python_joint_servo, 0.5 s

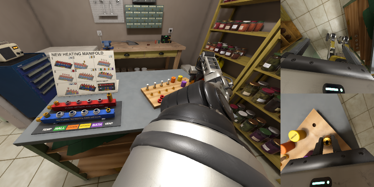R joints -47 60 91 46 -131 85 -8, 18 -831 52, 10 -28 -96, -94 -34 0, 26. L joints -6 128 38 115 136 -95 43, 305 264 318, 0 0 -100, 0 -100 0, 110. Torso joints 382. Base. Head -62 38. Camera 81 -76 427, 37 -69 -62, -88 -47 0
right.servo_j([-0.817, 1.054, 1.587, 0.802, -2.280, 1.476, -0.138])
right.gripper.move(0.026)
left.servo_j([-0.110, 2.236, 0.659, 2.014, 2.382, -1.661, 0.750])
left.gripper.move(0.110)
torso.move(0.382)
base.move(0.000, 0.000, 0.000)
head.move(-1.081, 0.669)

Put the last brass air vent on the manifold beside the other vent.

right.servo_j([-0.905, 1.062, 1.730, 0.949, -2.284, 1.638, -0.085])
right.gripper.move(0.020)
left.servo_j([-0.110, 2.237, 0.659, 2.012, 2.383, -1.663, 0.749])
